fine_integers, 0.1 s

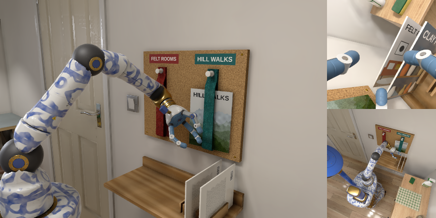R 508 -293 278, -14 -82 -55, 11 54 -83, 68, tips 0 -42 147, 36 21 147, -37 21 147. Base. Camera -174 -738 554, 74 64 -21, 65 -76 0
50811,-29259,27780,-2482,-26898,14447,6792,0,-4178,14669,3607,2114,14665,-3661,2118,14676,0,0,0

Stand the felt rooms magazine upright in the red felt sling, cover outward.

50057,-31231,26737,-4429,-27602,12876,6831,0,-4192,14694,3634,2137,14670,-3687,2143,14680,5,-4,1
